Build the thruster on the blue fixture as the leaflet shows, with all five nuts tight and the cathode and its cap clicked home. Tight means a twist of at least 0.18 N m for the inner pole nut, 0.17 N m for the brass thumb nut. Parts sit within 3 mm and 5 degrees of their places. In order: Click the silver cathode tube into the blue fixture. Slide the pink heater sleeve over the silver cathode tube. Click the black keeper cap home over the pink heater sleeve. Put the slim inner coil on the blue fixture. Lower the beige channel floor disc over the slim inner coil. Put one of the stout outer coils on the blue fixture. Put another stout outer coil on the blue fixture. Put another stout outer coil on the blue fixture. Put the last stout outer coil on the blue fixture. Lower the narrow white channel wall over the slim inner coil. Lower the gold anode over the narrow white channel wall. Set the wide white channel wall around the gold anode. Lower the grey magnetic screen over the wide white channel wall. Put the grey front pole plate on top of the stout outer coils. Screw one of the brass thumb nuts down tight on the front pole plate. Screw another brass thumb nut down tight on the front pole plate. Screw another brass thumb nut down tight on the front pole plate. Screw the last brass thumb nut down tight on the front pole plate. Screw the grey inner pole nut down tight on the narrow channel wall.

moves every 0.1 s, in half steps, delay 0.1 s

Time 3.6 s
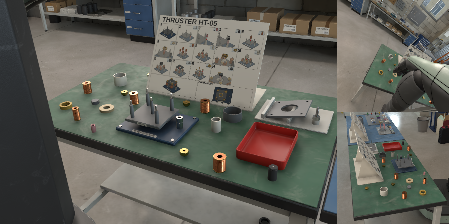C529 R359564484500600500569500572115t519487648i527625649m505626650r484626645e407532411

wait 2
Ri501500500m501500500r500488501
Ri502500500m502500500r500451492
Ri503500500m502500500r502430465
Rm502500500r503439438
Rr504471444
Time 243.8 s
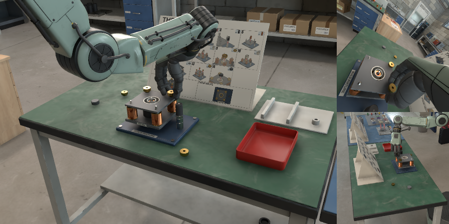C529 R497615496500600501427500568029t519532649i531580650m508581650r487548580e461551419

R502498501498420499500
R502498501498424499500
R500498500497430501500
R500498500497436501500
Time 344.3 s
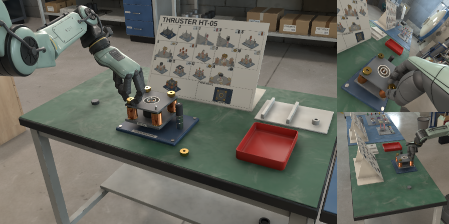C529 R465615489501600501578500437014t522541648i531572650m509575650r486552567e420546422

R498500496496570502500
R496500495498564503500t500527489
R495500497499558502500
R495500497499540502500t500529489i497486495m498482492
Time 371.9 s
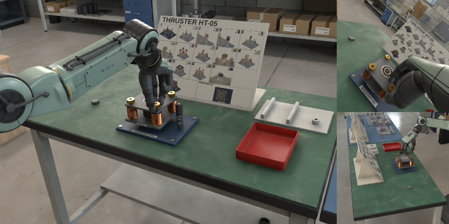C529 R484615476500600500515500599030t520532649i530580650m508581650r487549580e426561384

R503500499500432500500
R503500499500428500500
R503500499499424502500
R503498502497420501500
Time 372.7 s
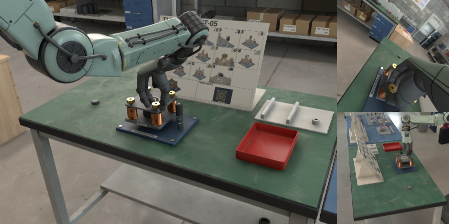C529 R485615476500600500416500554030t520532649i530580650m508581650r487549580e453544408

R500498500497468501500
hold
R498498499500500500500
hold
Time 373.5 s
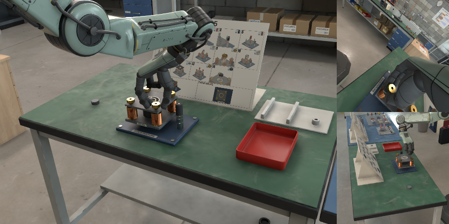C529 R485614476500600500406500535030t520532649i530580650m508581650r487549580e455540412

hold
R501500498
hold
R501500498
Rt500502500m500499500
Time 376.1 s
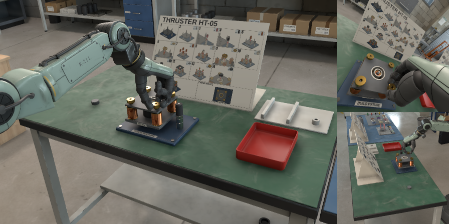C529 R484615476500600500583500555016t520539648i530573650m508575650r486551568e417563383

R500500500500560500500
R500500500497564501500
R500500500497570501500
R500500500500574500500
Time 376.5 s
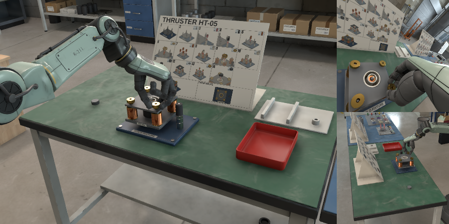C529 R484615477500600500599500510015t520539648i530574650m508575650r486551567e419560393

R500500500500576500500
R500500500499580502500
R500500500499582502500
R500500500497584501500
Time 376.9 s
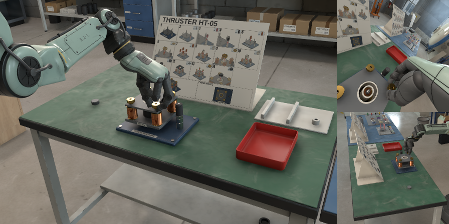C529 R485615477500600501588500452015t520539648i530573650m508575650r486551567e425553410

R500500500497580501500
R501500498499574502500
R501500498501568503500
R501500498499560502500
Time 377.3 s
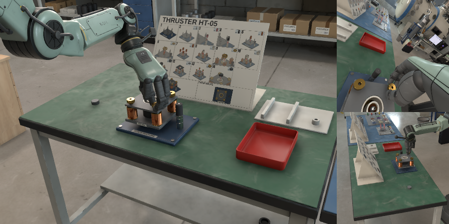C529 R485615477501600500545500411015t520539648i530573650m508575650r486551567e434540426

R500500500499554502500
R500500500500552500500
R498500499502534501500
R498500499501512503500t499515495
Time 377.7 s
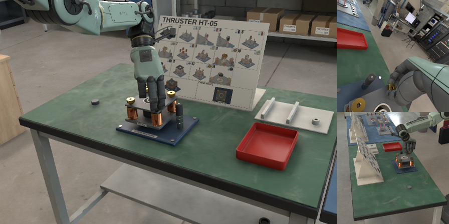C529 R485615477501600500506500400015t520539648i530573650m508575650r486551567e442528436

hold
hold
R498500499500498500500t499513496i499494498m500493497
R498500499500496500500t499505499i500497500m500497499
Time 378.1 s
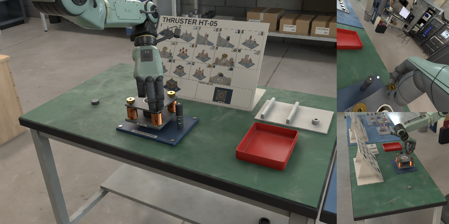C529 R485615477500600500504500400016t520539648i530573649m508574650r486551567e443527436

Rt501500500i500501500m500501500
R498500499500494500500t500499500
R497500501500474500500i500501500m500501500
R500500500500454500500t499500500i500501500m500501500
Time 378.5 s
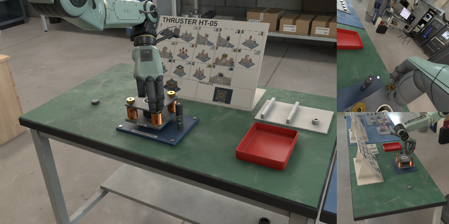C529 R485615477500600500509500400019t521537649i531575650m508576650r486551567e441530434

R498500499501444498500t499498500i500502500m500503500
R498500499501438498500t499495500i500505500m500505500r500499502
R498500499501430498500t499495500i500505500m500504500r500499506
R500500500501424498500r500498509
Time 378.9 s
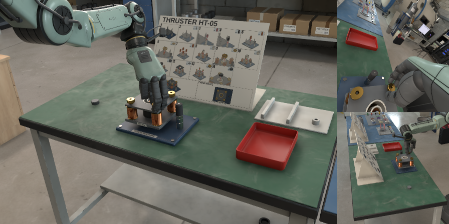C529 R485615477499600500550500413026t520534649i531578650m508580650r486551568e431544422

R500500500499420497500t500499500i500501500r500498508
R499500497499416497500r500499506
R499498497501414498500
R499498497501416498500r500500502
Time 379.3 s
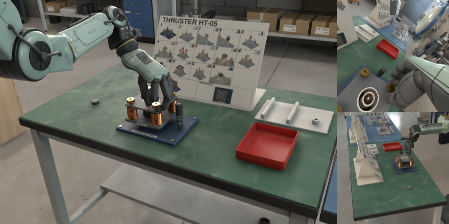C529 R484615477499600499591501458030t519532649i531580650m508581650r487549578e423556404

R499498497501420498500
R501498498501424498500
R501496498504428498500
R500496500504432498500
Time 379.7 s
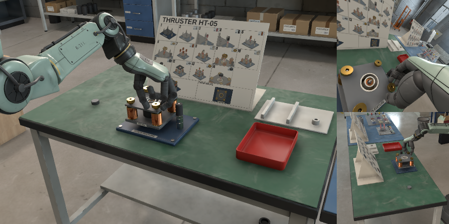C529 R484615476499600499599501515030t519532649i531580650m508581650r487549579e419561389

R500496500501436498500
R501496498501438498500
R502498497503442499500
R502498497503444499500
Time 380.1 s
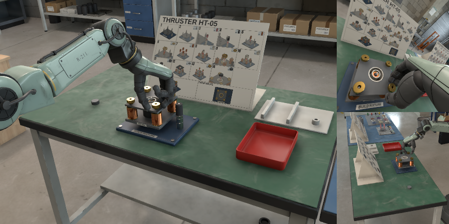C529 R484615476499600499581501559030t519532649i531580650m508581650r487549579e418563382

R504498498501444498500
R504498498501444498500
R503498499501446498500
R503498499500444500500
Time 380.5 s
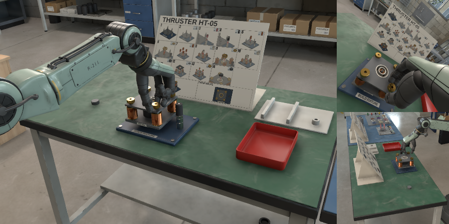C529 R484615476500600499549500587030t519532649i531580650m508581650r487549579e420563381

R503498499502442501500
R503498499502440501500
R503500499500438500500
R503500499500434500500
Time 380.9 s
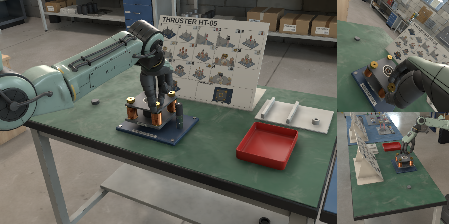C529 R485615476501600500506500600030t519532649i531580650m508581650r487549579e428560386

R503500499499428502500
R503498499497424501500
R502498501497420501500
R502500501499418502500
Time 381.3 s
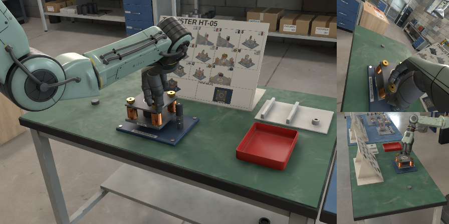C529 R485615476501600500452500587030t519532649i531580650m508581650r487549579e442554396

R502498501499420502500
R503498499497424501500
R502498501498434499500
R500498500498462499500
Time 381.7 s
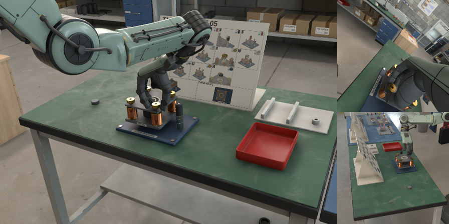C529 R485615476500600501411500546030t519532649i531580650m508581650r487549579e454542410

R500498500497488501500
R498498499
R500498500500500500500
hold
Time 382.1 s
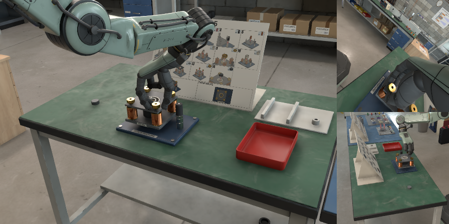C529 R485615476500600500406500535030t519532649i531580650m508581650r487549579e456540412

hold
Rt500503500i500498500m500497500
R500500500500506500500t500505500i500495500m500494500
R498500499500532500500t500505500
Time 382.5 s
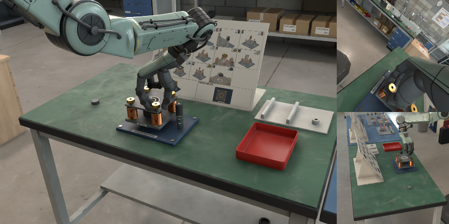C529 R485615476500600500407500536027t519533649i531579650m508579650r487549579e455540411

R499500497500560500500t500505500i500495500m500494500
R499500497500576500500t500505500i500495500m500495500
R499500497500582500500t500505500i500499500m500499499
R499502497501584498500t501506498i499498499m500496498
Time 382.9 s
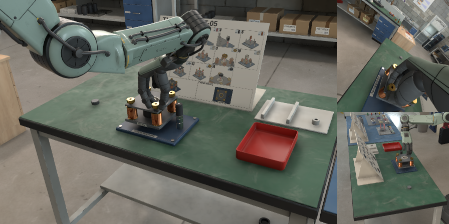C529 R485615476500600499432500574018t519538649i531574650m508575651r487549579e444552398

R498502499501582498500t502512496i499495498m500492496r500500497
R498500499503578499500t502516494i499491497m500489495
R498500499503572499500r500500496
R498500499501568498500t502516495i498491497m499489496r500500497
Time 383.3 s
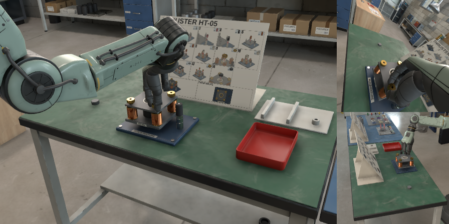C529 R485615476500600500487500599016t519540648i531574650m508575650r487549577e430560387

R498498499501566498500r500500497
R500498500501562498500r500500497
R500498500501558498500m500489496r500501497
R500498500501556498500
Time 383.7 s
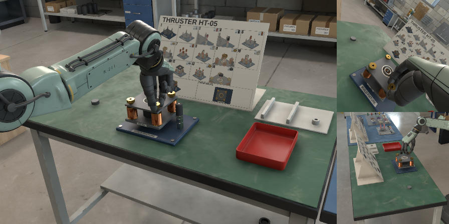C529 R485615476500600500535500594015t520540648i530574650m507574650r487549573e421562381

R500498500500556500500r500501497
R500498500500556500500
R500500500499554497500t501516495r500501497
R500498500499554497500
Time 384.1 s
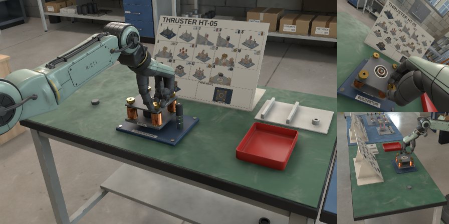C529 R485615476500600500571500571015t520540648i530574650m508574650r487550570e418563381

R500498500500556500500
R500500500500558500500t500516495r500501499
R500498500500562500500
R500498500499566502500
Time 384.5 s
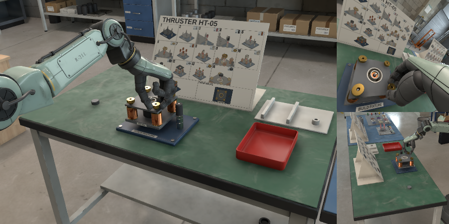C529 R484615476500600500594500534015t520539648i530574650m508574650r486551568e418562386

R500500500499570502500
R500500500498572499500
R502500501498578499500
R502500501499582502500
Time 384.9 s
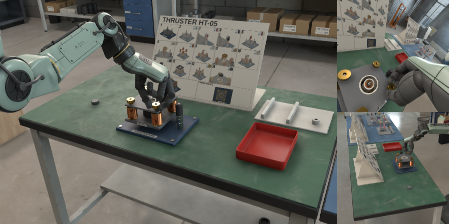C529 R484615477501600500598499480015t520539648i530574650m508574650r486552567e422557401

R500500500499582502500
R500500500499582502500
R502500501499578502500
R500500500499574502500
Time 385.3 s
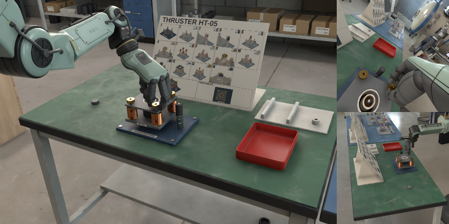C529 R485615477500600500567500426015t520539648i530573649m508574650r486552567e430546420

R500498500499568502500
R501500498499560502500
R501500498500554500500
R500500500500550500500
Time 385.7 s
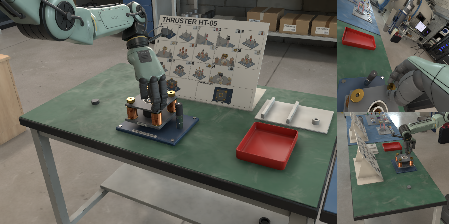C529 R485615477501600500523500403015t520539648i530573649m508574650r486552567e439533432

R500500500501532503500
R500500500501510503500t500515496i499494499m500492497
Rt499512497i500495499m500493497
hold
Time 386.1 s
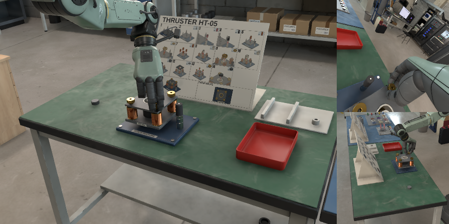C529 R485615477500600500504500400016t520539649i530573650m508574650r486552567e443527436

Rt500510497i499496499m500494498
R500500500t500504499i499499499m500498499
R500500500500498500500t500500499i499500500m499500500
Rt500499500i500501500m500501500
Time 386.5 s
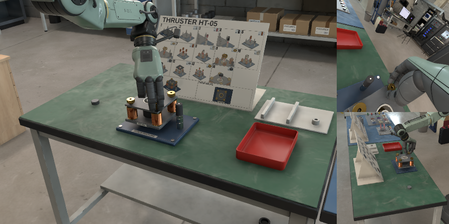C529 R485615477500600500505500400017t520538649i531574650m508575651r486552567e443527436

R500500500500494500500i500501500
R500500500500478500500t500499500i500501500m500501500
R501500498500460500500t500498500i500503500m500503500
R498500499500450500500t500494500i500506500m500506499r500499503
